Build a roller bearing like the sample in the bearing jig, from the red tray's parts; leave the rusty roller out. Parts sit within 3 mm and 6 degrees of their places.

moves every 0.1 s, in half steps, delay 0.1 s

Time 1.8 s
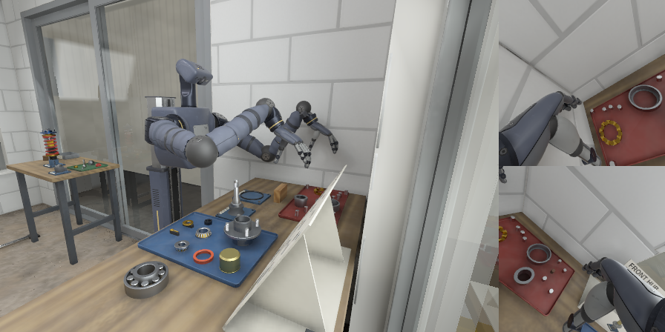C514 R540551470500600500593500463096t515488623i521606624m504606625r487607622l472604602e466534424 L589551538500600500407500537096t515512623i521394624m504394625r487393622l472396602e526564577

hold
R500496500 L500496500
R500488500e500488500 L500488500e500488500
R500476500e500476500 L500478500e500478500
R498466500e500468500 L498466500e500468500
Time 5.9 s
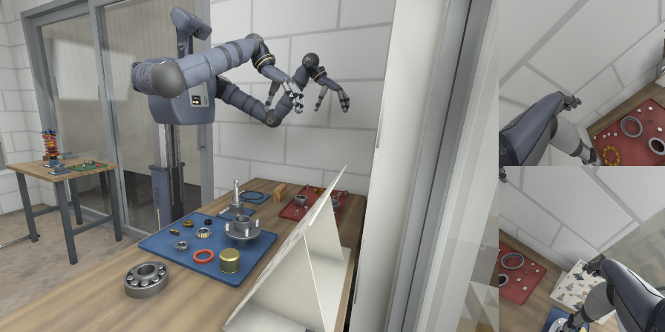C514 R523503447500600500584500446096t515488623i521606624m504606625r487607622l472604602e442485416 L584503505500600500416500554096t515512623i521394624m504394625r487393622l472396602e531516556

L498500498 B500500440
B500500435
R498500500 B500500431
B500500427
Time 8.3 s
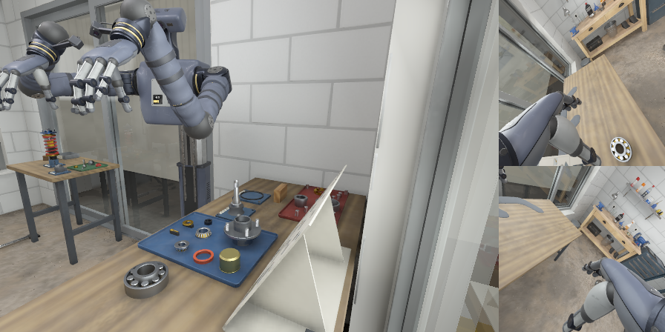C514 R351503417500600500471500404096t515488623i521606624m504606625r487607622l472604602e300485488 L423503374500600500529500596096t515512623i521394624m504394625r487393622l472396602e458516439

R504498500 B500500472
B500500478
R502500498 B500500485
R502500498 L504500500 B500500491
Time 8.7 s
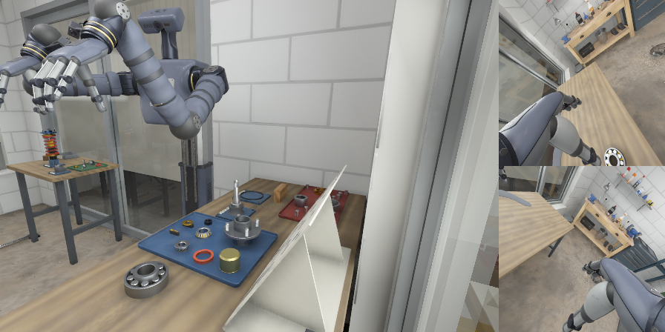C514 R342503422500600500464500407096t515488623i521606624m504606625r487607622l472604602e296485496 L411503374500600500536500593096t515512623i521394624m504394625r487393622l472396602e450516437

B502500497
B510500500
B522500501
B535500501
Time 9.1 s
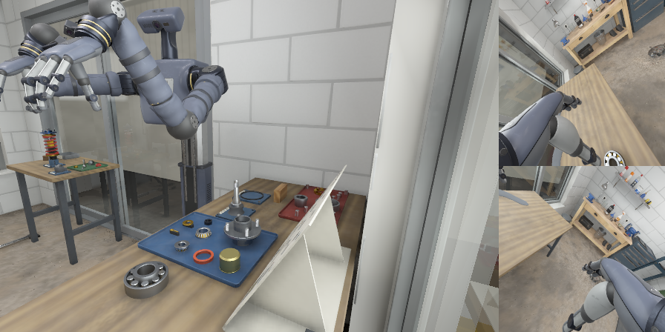C514 R341502420500600499463499407096t515488623i521606624m504606625r487607622l472604602e294485492 L410502371500600499537501593096t515512623i521394624m504394625r487393622l472396602e448516432

B545500500
B552500500
B555500500
B555500500
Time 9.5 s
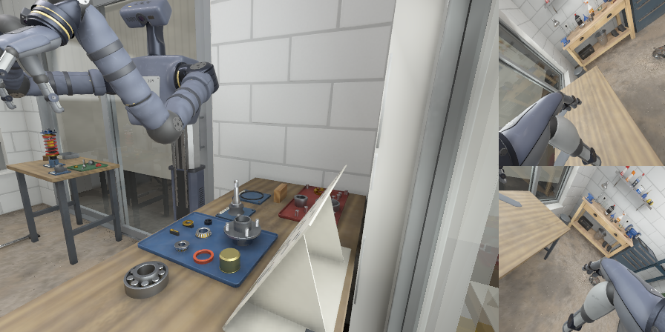C514 R332503397500600500463500407096t515488623i521606624m504606625r487607622l472604602e286485472 L401503349500600500537500593096t515512623i521394624m504394625r487393622l472396602e440516412

B552500500
B546500500
B536500500
B525500500
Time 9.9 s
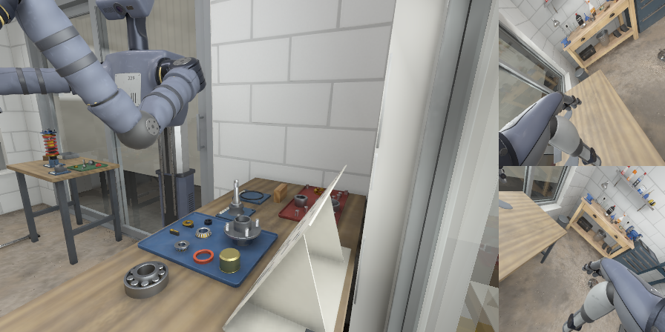C514 R324503378500600500463501407096t515488623i521606624m504606625r487607622l472604602e279485453 L393503329500600500537499593096t515512623i521394624m504394625r487393622l472396602e433516393

B512500500
B503500503
B499500509
B499500518
